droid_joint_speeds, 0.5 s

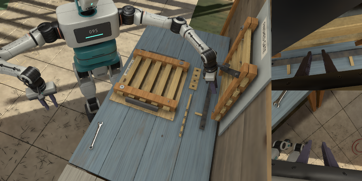R joints 84 71 -75 117 92 -99 46, 391 -331 129, 1 0 -100, 0 -100 0, 36. L joints 80 60 -76 62 64 -76 50, 591 597 94, 28 31 -91, 74 -67 0, 36. Torso joints 360. Base. Camera 1058 -94 1023, -55 21 -81, 35 94 0

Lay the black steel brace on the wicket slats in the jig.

[0.00, -0.01, 0.00, -0.01, 0.00, 0.00, 0.00, 0.72, -0.14, 0.09, -0.01, 0.25, -0.04, 0.06, 0.20, 0.72, 0.000, 0.000, 0.000, 0.000]
